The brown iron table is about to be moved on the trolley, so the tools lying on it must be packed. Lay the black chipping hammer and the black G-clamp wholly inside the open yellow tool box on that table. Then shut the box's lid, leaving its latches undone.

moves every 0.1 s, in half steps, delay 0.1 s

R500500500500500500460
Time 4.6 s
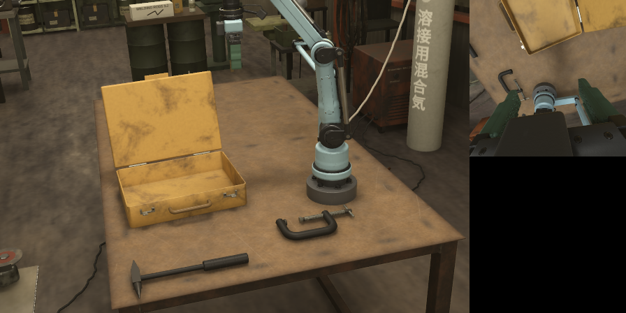C525 R496625675500600500492500600094

R497506492500500500460
R493516477500500500460
R484532458499498502500
R479544440499496502460
R474554425499498502469
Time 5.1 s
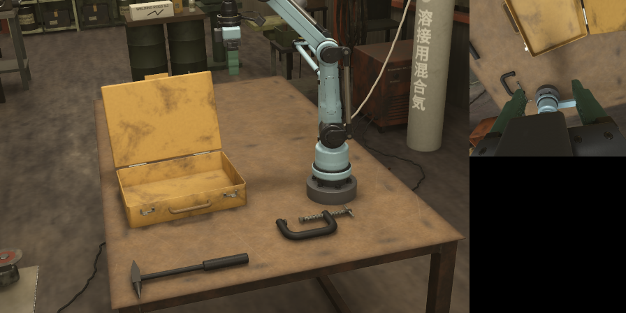C525 R494630668499600500491500600067

R471560417499498502500
R468562415499496502500
R469564414498496504500
R470562414
R469562414499498502500
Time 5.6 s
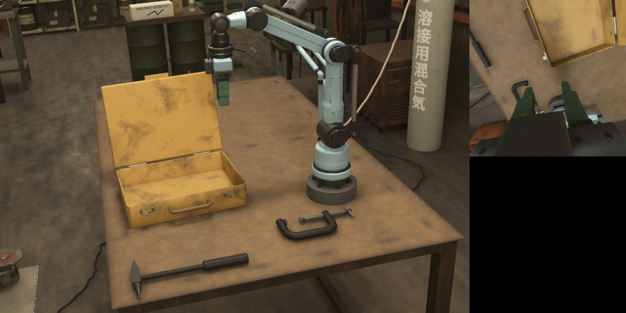C525 R486647646497600500488500599044

R469562414499496502500
R469562414498496504500
R468562415
R468562415497496501500
R470562414499496502500
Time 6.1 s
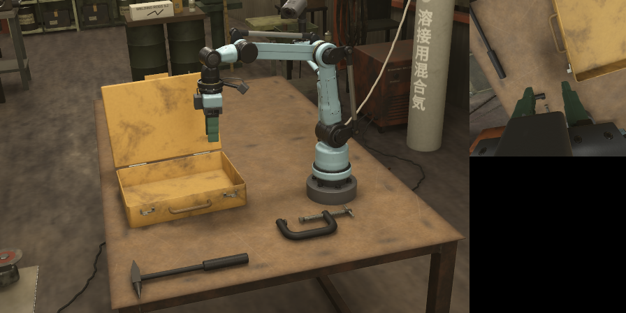C525 R477664623495600500486500599044

R470562414498496504500
R469564414
R469564414498498504500
R468562415498496504500
R468562415
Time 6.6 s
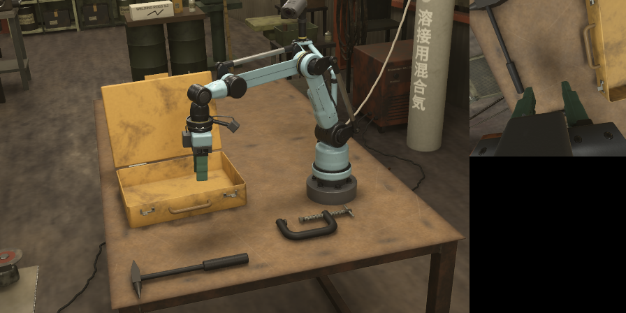C525 R469681600493600499483500598044

R470564416499498502500
R469568418499496502500
R470572421
R470572425498496504500
R472572430
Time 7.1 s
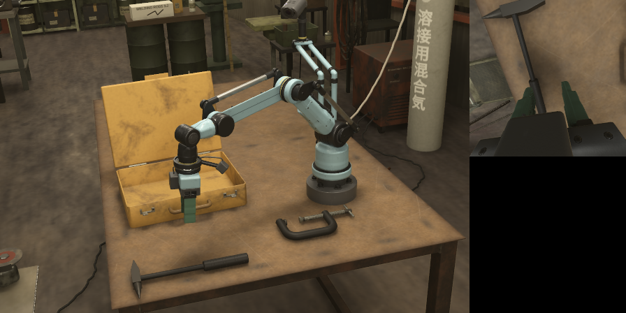C525 R460699578492600499479500598044

R473566444
R479552460499498502500
R487536475
R493518486
R496506494
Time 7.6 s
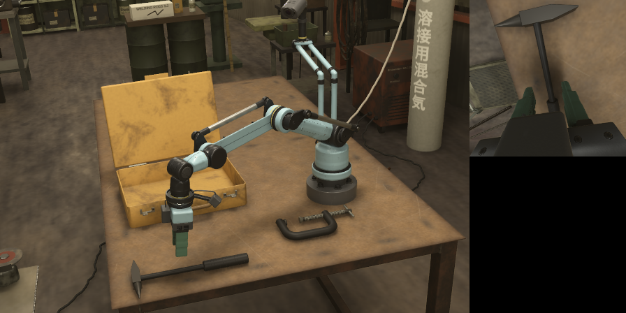C525 R455713566490599498478500597044

hold
hold
R499518502
R499540502
R497558503
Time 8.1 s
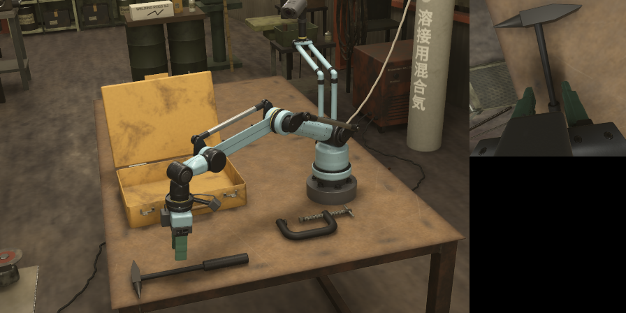C525 R454717566490599498478500597044

R495564502
R496556500
R496542498500498500460
R498524499500498500460
R500510500500500500460
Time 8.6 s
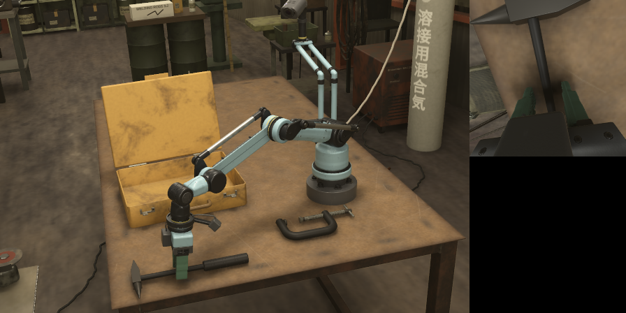C525 R453730566490599498477500597044

R500504500
R500502500500500500460
hold
hold
hold
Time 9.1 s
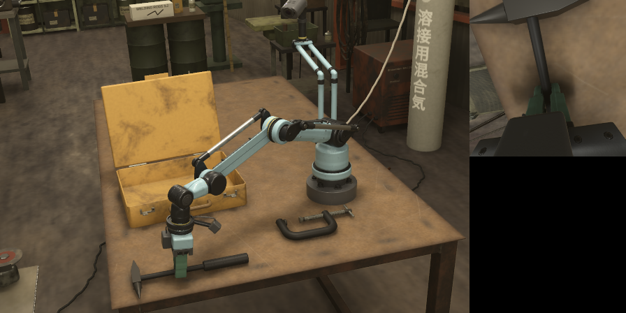C525 R453731566490599498477500597013

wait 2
R499482506
R497464516
R494450543
R490444570
R489446589500498500500
R489448598
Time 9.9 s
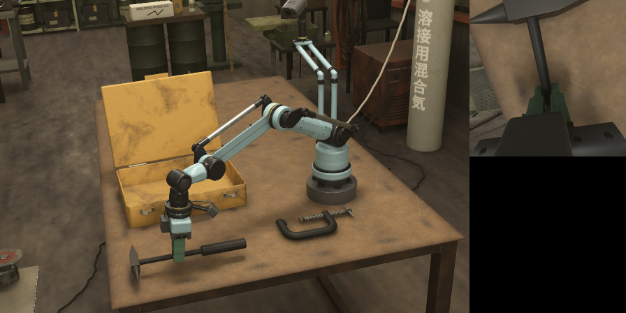C525 R452722575489599497477500597013

R487450602501498498500
R487452604501498498500
R487460604
R487466608
R485474612502498501500
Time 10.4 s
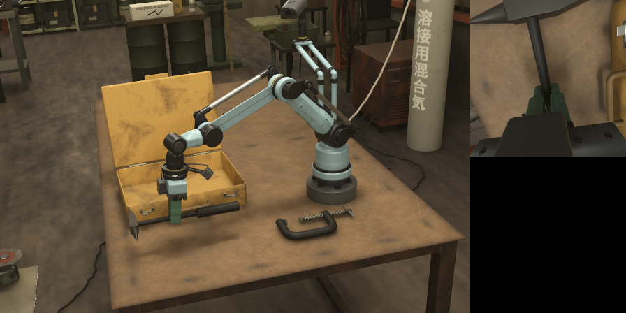C525 R449710602490599497475501597013

R485482612
R486490610501498498500
R485496612501498498500
R485500612
R485500612
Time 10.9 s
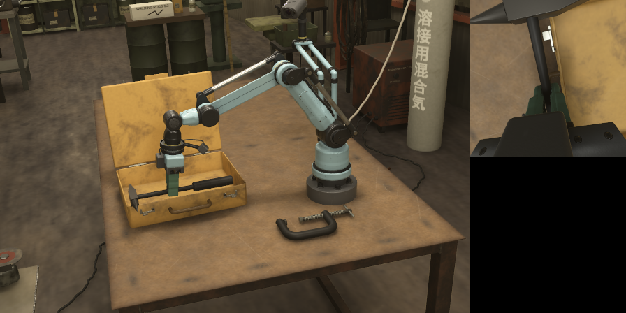C525 R445706632490599497473500596013

R487500602501498498500
R490500585
R492500562
R495498540
R498498519
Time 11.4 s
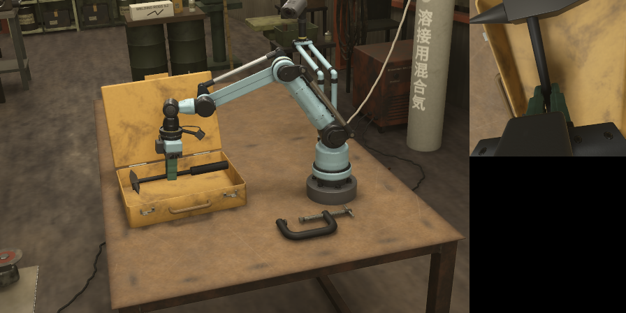C525 R442707656490599496471501596013

hold
hold
hold
hold
R500514500
R500532500
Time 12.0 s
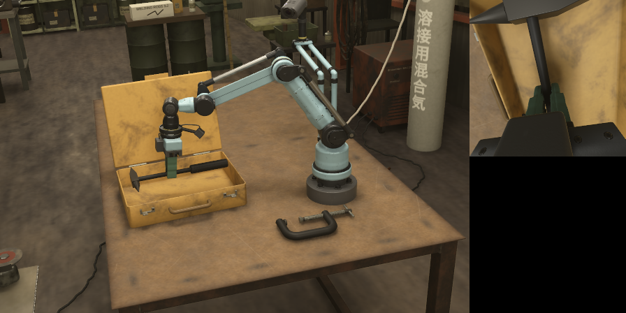C525 R442707659490599497472500596013

R500550500
R500562500
R500564500
R500560500
R500546500
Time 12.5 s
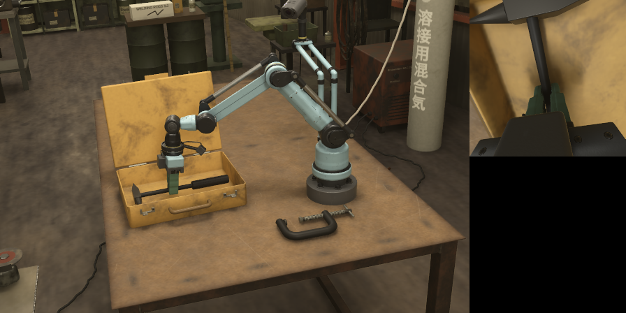C525 R442722659490599497472500596013

R500534500
R501524498
R500520500500500500527
R500510500
hold
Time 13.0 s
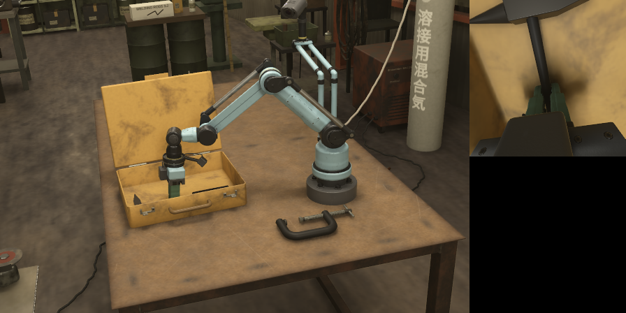C525 R442730659490599497471500596013

hold
hold
hold
hold
hold
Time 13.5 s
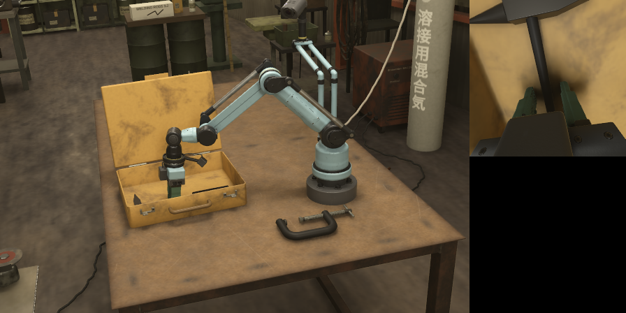C525 R442730659490599497472500596040

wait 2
R500482500
R500462500
R502438501
R505420498501500498482
R527416488
R552424477501502498500
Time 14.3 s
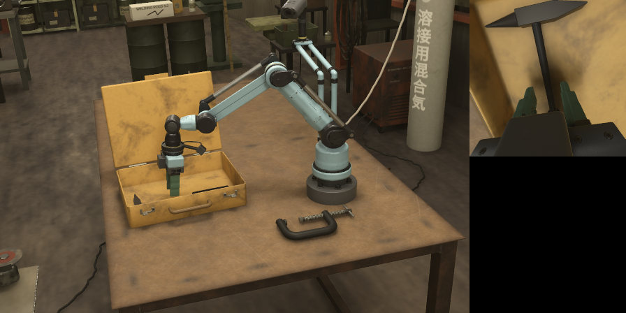C525 R442718659491600497472500596040

R576450468501502498500
R590478459502502496500
R598494456
R601498455500502496500
R600500457
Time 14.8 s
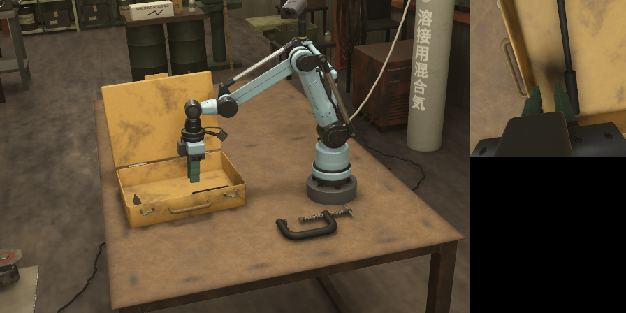C525 R463707650492600498473500596022

R601502455
R601502455500502496500
R599500455
R599500455
R599500455502502496500
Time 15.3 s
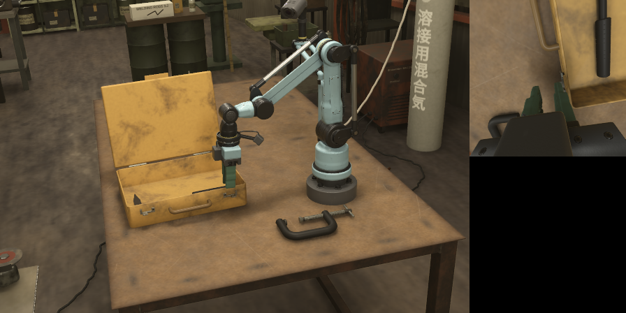C525 R489707638495600498475500597022

R598502456
R599502455500502496500
R598508456
R601512455500500496500
R599518455500500496500
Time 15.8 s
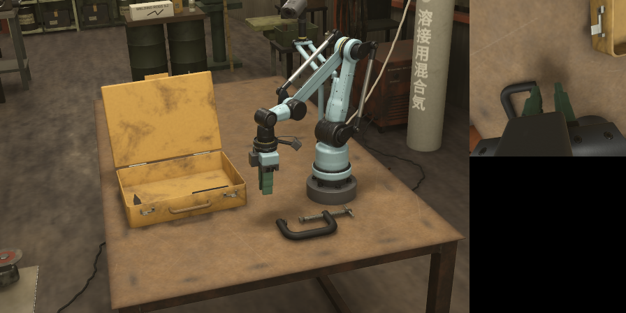C525 R516708626496600499476500597022

R597522456500502496500
R586522460
R572520466500502496500
R553514474
R534508482
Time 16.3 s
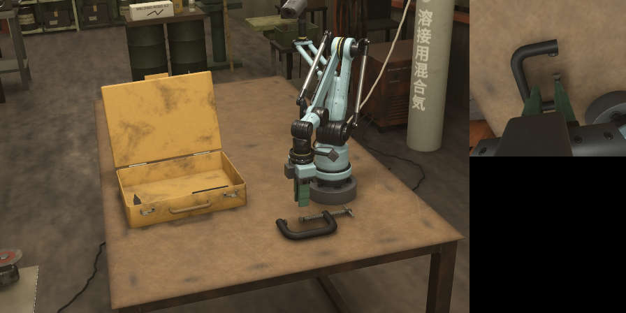C525 R540713615499600500477500597022

R517504492
hold
hold
hold
hold
R500520500
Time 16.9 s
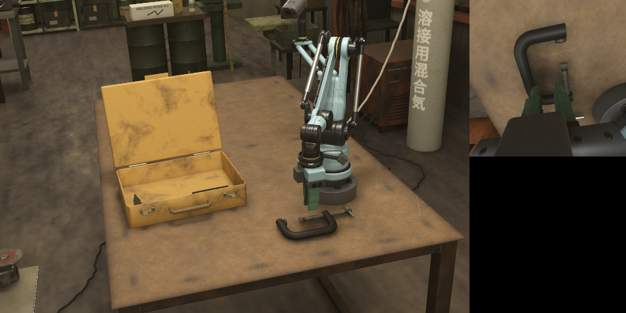C525 R544714613500600500477500597022

R502542501500498500500
R502558501
R500564500500498500500
R500554500
R502540501500500500535
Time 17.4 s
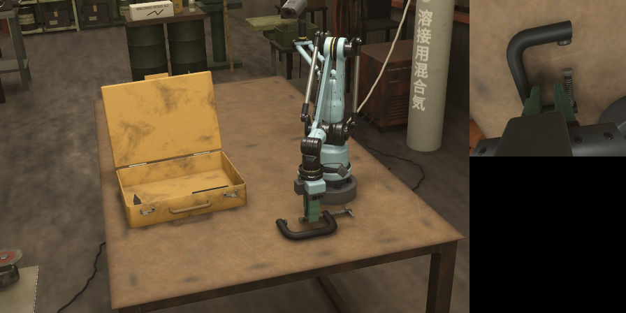C525 R544726613500600500476500597022

R502524501
R500512500
hold
hold
hold
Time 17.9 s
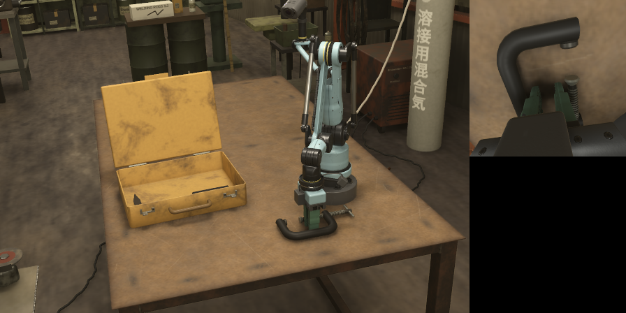C525 R545732613500600500476500597030

hold
hold
hold
hold
R496482500
R490464502
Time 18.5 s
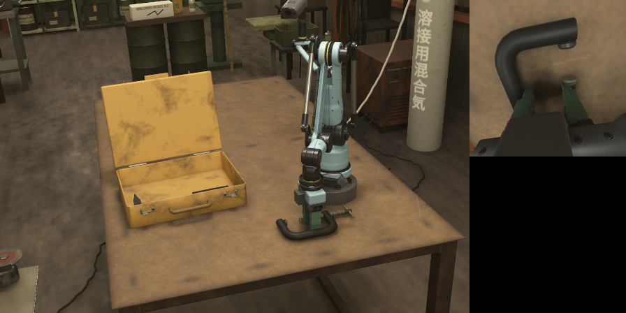C525 R544732613500600500476500597044

R469446506
R443436510
R422436513498498499500
R409442516
R402446524
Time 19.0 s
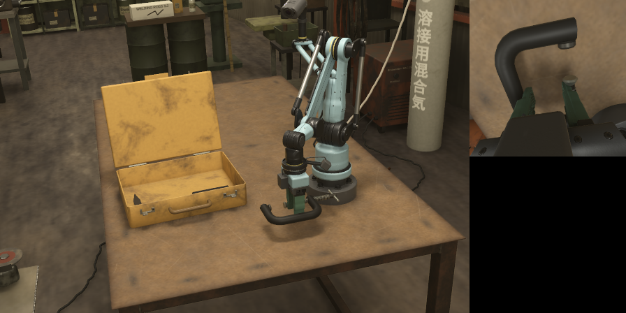C525 R531718616501600500475500597045

R404452529499500502500
R403456535
R403460540499498502500
R404464549
R407470555
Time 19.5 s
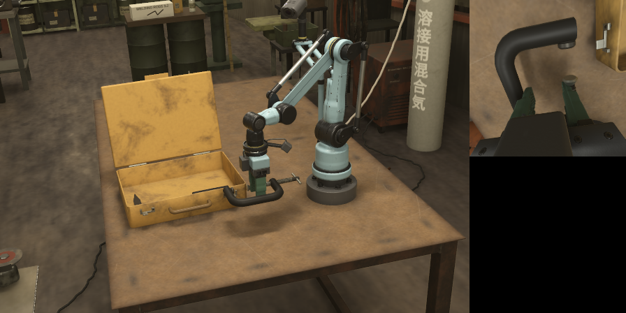C525 R505708626501600500474500597045

R409476560
R410480565
R413484571499498502500
R416490574
R421494579
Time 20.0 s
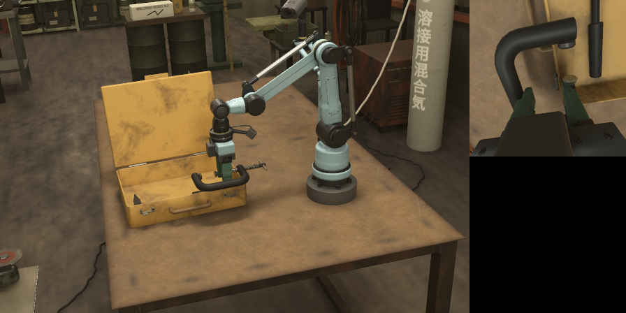C525 R482704644500600500473500596045

R424496578500500500500
R422498581
R423498579500498500500
R424498582
R427498579
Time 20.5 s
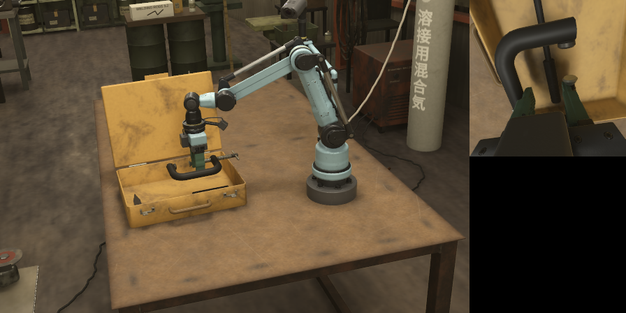C525 R462705665501600500472500596045

R432498573499500502500
R443498560
R457496542
R473494527
R486494511
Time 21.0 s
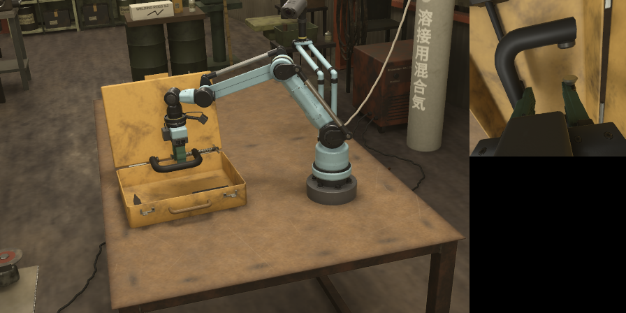C525 R447706682500600500471500596044

hold
hold
hold
hold
R501506498
R501524498
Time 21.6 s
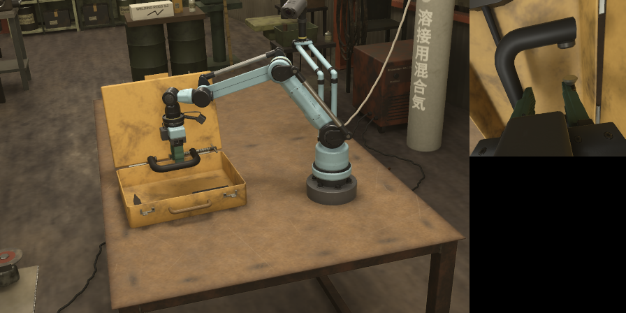C525 R446707682500600500472500596045

R500546500
R500560500
R500562500
R498556499
R498542499
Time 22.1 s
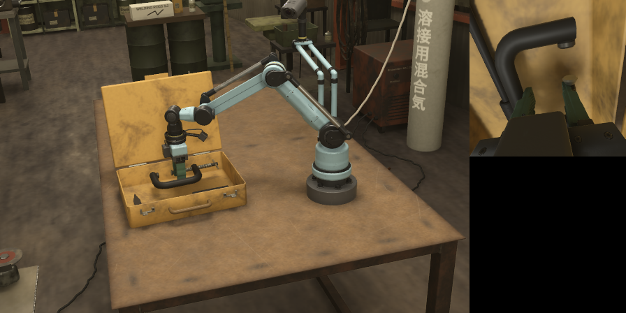C525 R446723682500600501472499596045

R500528500
R501520498
R500514500498500499490
R500504500498500499490
R500500500500500500490
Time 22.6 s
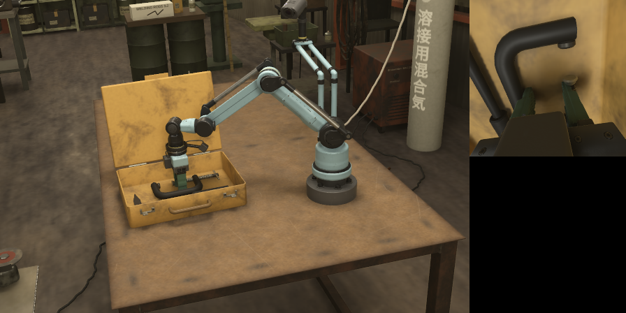C525 R446731682500600500472500596045

R500500500500500500490
R500500500500500500491
hold
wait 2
R500482500
R499460502
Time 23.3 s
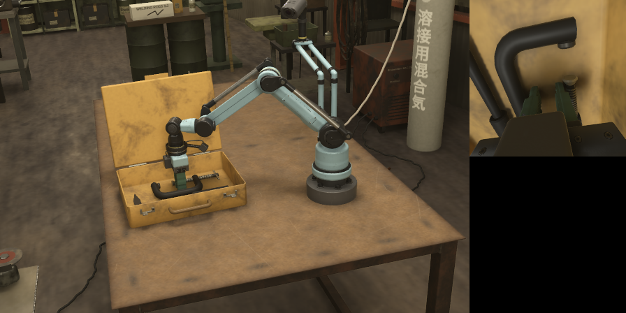C525 R446731682500600500472500596025

R499434508502498505500
R495416515507498510500
R492402523510498513500
R492394527513498515521
R491392529515496515500
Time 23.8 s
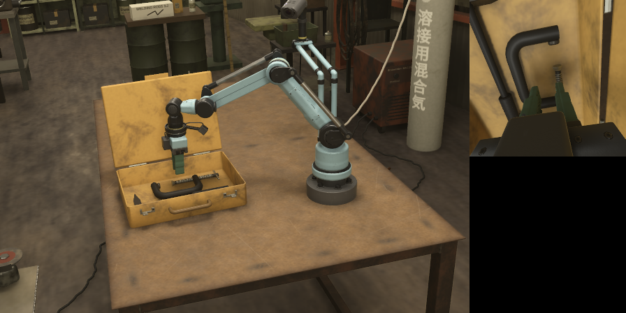C525 R445712685494600504470494595025

R491390531514496517500
R491392529512496516500
R491392529514498517500
R491390531514498517500
R491392531512496516500
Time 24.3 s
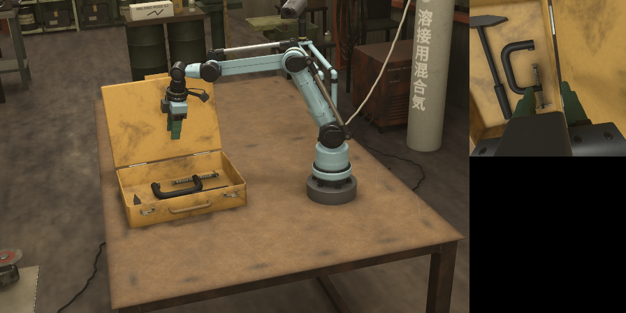C525 R443683693479596516470478593047

R489392534513496515500
R487394538515498515500
R483398547514498517500
R481406557513496519500
R478424565514496517500
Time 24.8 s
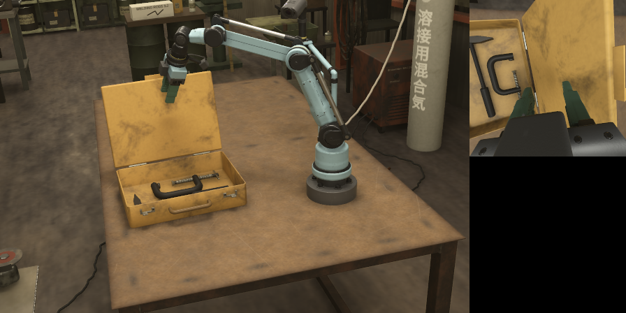C525 R440654703466590527472463588046

R476444564515498515500
R481464553511498514500
R486482535507498510500
R493494516
hold
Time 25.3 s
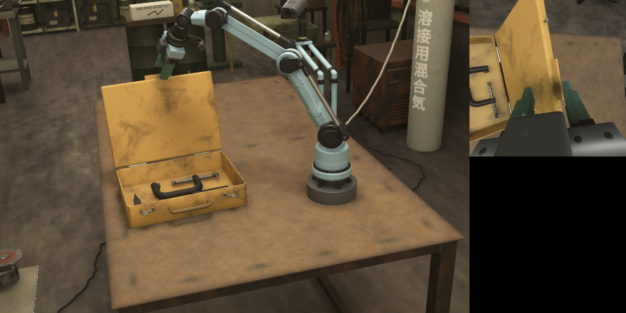C525 R435640717454582534475451583046

hold
R492512507
R485526513
R480534515
R481532513
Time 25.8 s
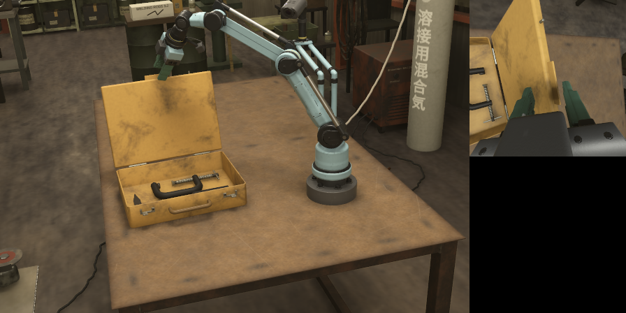C525 R434643719454581535475450583046

R488524501
R498514484503500499500
R506504468503502497500
R513496457
R516492444502502496500
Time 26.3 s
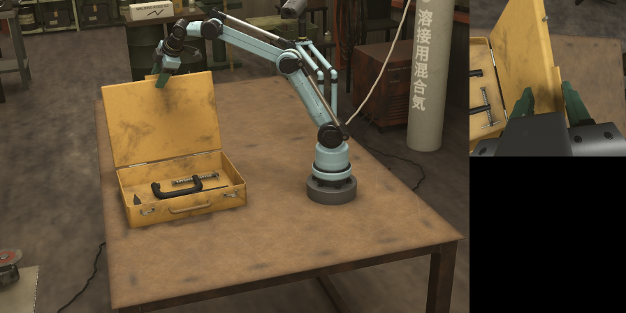C525 R432648718454581537475449582048

R521494428504504495500
R526496413506504496500
R530500404507504494500
R532506398508506493500
R532516400508506493500
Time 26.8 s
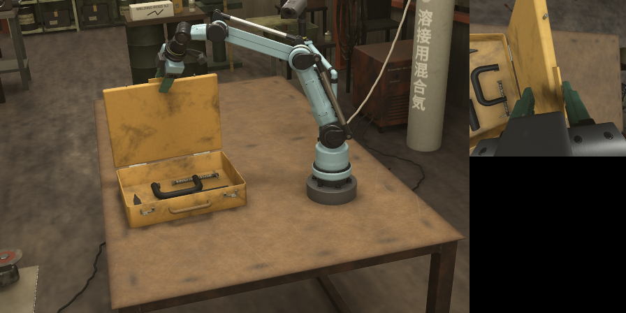C525 R438646698458580542476445580046

R530530404507506494500
R527542409507504494500
R528552412507504494500
R526558417509506495500
R524566423507506494500
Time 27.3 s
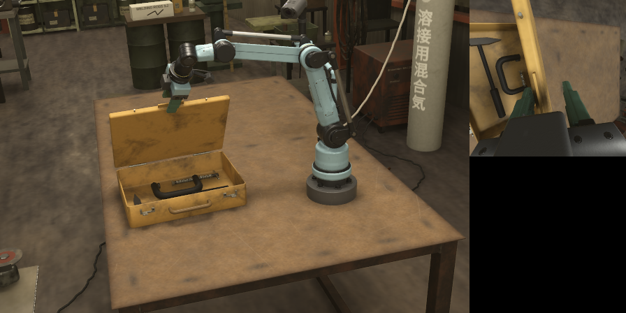C525 R445655672465579550477441577047

R522574427507506494500
R520582435507506494500
R517584442507504494500
R516590450507504494500
R513594456507506494500
